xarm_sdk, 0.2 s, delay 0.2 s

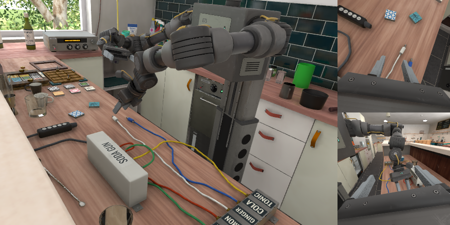R 471 -125 276, -12 99 -7, 97 13 21, 110. L 517 -25 97, 29 -51 -81, -87 -49 -1, 46. Camera 775 854 526, -44 -79 -43, -89 45 9
right.set_servo_cartesian([471.3, -125.2, 276.0, 108.8, -77.5, 168.3])
right.set_gripper_position(850)
left.set_servo_cartesian([516.9, -24.9, 96.8, -179.6, -35.7, -60.9])
left.set_gripper_position(355)

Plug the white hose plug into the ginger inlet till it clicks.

right.set_servo_cartesian([471.4, -125.3, 276.1, 108.7, -77.5, 168.4])
left.set_servo_cartesian([516.0, -88.6, 65.8, -180.2, -35.7, -77.6])
